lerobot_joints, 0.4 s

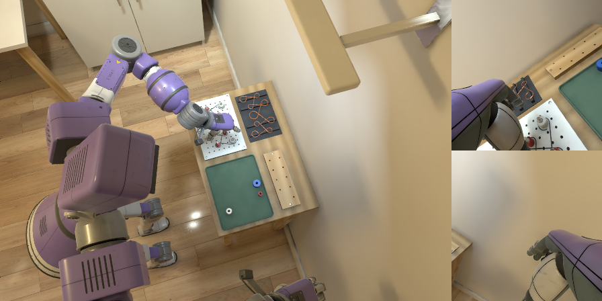R joints 21 117 20 111 102 -61 32, 473 -339 402, 0 0 -100, 100 0 0, 96, tips 15 -12 123, 21 106 124, 4 106 125, -13 107 122. L joints 87 65 -86 126 30 -65 75, 461 214 79, 0 0 -100, -100 -1 0, 71, tips 15 12 123, 15 -105 124, 6 -43 74, -10 -40 66. Torso joints 432. Base. Camera 333 -258 1298, 9 32 -94, 96 -27 0
{"right_j1.pos": 21.4, "right_j2.pos": 117.2, "right_j3.pos": 20.5, "right_j4.pos": 110.8, "right_j5.pos": 102.1, "right_j6.pos": -61.0, "right_j7.pos": 32.0, "right_grip.pos": 100, "right_thumb_x.pos": 14.9, "right_thumb_y.pos": -12.0, "right_thumb_z.pos": 123.1, "right_index_x.pos": 21.1, "right_index_y.pos": 105.6, "right_index_z.pos": 124.2, "right_middle_x.pos": 3.9, "right_middle_y.pos": 106.3, "right_middle_z.pos": 125.3, "right_ring_x.pos": -12.5, "right_ring_y.pos": 106.7, "right_ring_z.pos": 121.6, "left_j1.pos": 86.6, "left_j2.pos": 65.4, "left_j3.pos": -86.3, "left_j4.pos": 125.9, "left_j5.pos": 30.0, "left_j6.pos": -64.9, "left_j7.pos": 74.9, "left_grip.pos": 74, "left_thumb_x.pos": 15.3, "left_thumb_y.pos": 11.6, "left_thumb_z.pos": 123.2, "left_index_x.pos": 15.4, "left_index_y.pos": -104.8, "left_index_z.pos": 124.0, "left_middle_x.pos": 6.1, "left_middle_y.pos": -43.4, "left_middle_z.pos": 74.2, "left_ring_x.pos": -9.8, "left_ring_y.pos": -40.5, "left_ring_z.pos": 66.2, "t1.pos": 432.0, "forward.pos": 0.0, "left.pos": 0.0, "turn_left.pos": 0.0}

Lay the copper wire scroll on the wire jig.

{"right_j1.pos": 21.3, "right_j2.pos": 117.2, "right_j3.pos": 20.5, "right_j4.pos": 110.7, "right_j5.pos": 102.1, "right_j6.pos": -61.0, "right_j7.pos": 32.0, "right_grip.pos": 100, "right_thumb_x.pos": 14.9, "right_thumb_y.pos": -12.0, "right_thumb_z.pos": 123.1, "right_index_x.pos": 21.1, "right_index_y.pos": 105.6, "right_index_z.pos": 124.3, "right_middle_x.pos": 3.9, "right_middle_y.pos": 106.3, "right_middle_z.pos": 125.3, "right_ring_x.pos": -12.6, "right_ring_y.pos": 106.7, "right_ring_z.pos": 121.6, "left_j1.pos": 86.9, "left_j2.pos": 65.2, "left_j3.pos": -86.0, "left_j4.pos": 124.0, "left_j5.pos": 30.9, "left_j6.pos": -63.6, "left_j7.pos": 73.6, "left_grip.pos": 57, "left_thumb_x.pos": 15.0, "left_thumb_y.pos": -0.6, "left_thumb_z.pos": 124.2, "left_index_x.pos": 15.4, "left_index_y.pos": -93.0, "left_index_z.pos": 125.3, "left_middle_x.pos": 6.1, "left_middle_y.pos": -43.5, "left_middle_z.pos": 73.7, "left_ring_x.pos": -9.9, "left_ring_y.pos": -40.4, "left_ring_z.pos": 65.5, "t1.pos": 432.0, "forward.pos": 0.0, "left.pos": 0.0, "turn_left.pos": 0.0}
